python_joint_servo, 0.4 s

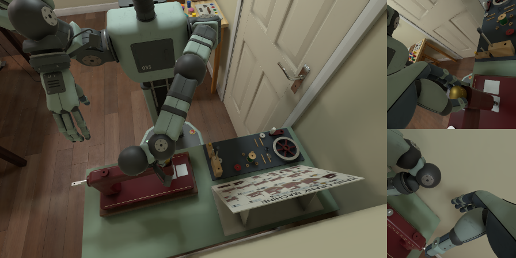R joints 161 38 65 111 78 -24 -21, 437 -186 478, 0 0 -100, 100 0 0, 81, tips 13 -10 103, 18 89 104, 3 90 105, -11 90 102. L joints 108 -23 21 37 -43 -114 -139, 472 -31 242, 0 -1 -100, 79 -62 1, 20, tips 13 -19 104, 21 -50 106, 6 -53 105, -9 -34 52. Torso joints 782. Base. Camera 750 -7 849, -52 13 -85, 24 97 0
right.servo_j([2.816, 0.663, 1.130, 1.934, 1.357, -0.413, -0.360])
right.gripper.move(0.081)
right.move_thumb(0.013, -0.010, 0.103)
right.move_index(0.018, 0.089, 0.104)
right.move_middle(0.003, 0.090, 0.105)
right.move_ring(-0.011, 0.090, 0.102)
left.servo_j([1.892, -0.409, 0.375, 0.647, -0.755, -1.989, -2.426])
left.gripper.move(0.020)
left.move_thumb(0.013, -0.019, 0.104)
left.move_index(0.021, -0.050, 0.106)
left.move_middle(0.006, -0.053, 0.105)
left.move_ring(-0.009, -0.034, 0.052)
torso.move(0.782)
base.move(0.000, 0.000, 0.000)

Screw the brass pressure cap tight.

right.servo_j([2.816, 0.664, 1.129, 1.933, 1.357, -0.413, -0.361])
left.servo_j([1.890, -0.411, 0.375, 0.644, -0.753, -1.990, -2.428])
left.move_thumb(0.013, -0.018, 0.104)
left.move_index(0.020, -0.051, 0.106)
left.move_middle(0.005, -0.054, 0.105)
left.move_ring(-0.009, -0.035, 0.048)
